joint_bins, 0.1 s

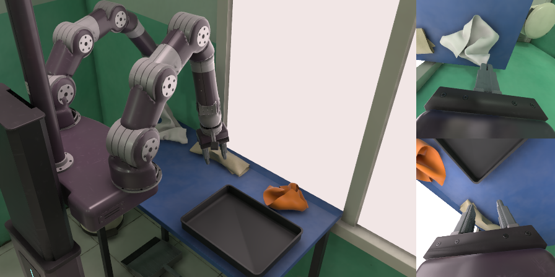R joints -9 33 17 117 -32 3 -19, 420 -140 150, 17 0 -99, -85 50 -15, 49. L joints 12 43 26 73 1 31 -14, 547 288 146, 13 2 -99, 4 100 3, 2. Torso joints 795. Base. Camera -444 -913 1041, 60 56 -58, 69 -72 1

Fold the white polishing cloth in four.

128 128 128 128 128 128 128 134 128 117 130 137 129 126 117 13 128 128 128 128
